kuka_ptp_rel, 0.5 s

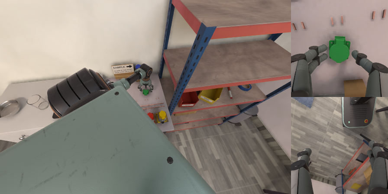R joints -46 9 138 6 -91 -83, 182 -255 99, 1 0 -100, 0 100 0, 126, tips 0 -75 146, 12 74 147, -12 74 147. L joints 8 34 73 34 -84 -49, 440 482 44, 0 0 -100, -76 65 0, 56, tips 0 37 146, 12 -36 147, -12 -36 147. Torso joints 927. Base. Head 51 57. Camera 95 55 795, 34 42 -84, 78 -63 0

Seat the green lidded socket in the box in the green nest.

L: PTP_REL {A1 0.31, A2 -0.41, A3 -0.80, A4 -0.41, A5 0.43, A6 -0.33}
L: GRIP(39.2)
L: SET_thumb({thumb_x 0.0, thumb_y -10.8, thumb_z 0.0})
L: SET_index({index_x 0.0, index_y 9.7, index_z -0.7})
L: SET_middle({middle_x 0.0, middle_y 10.0, middle_z 0.0})
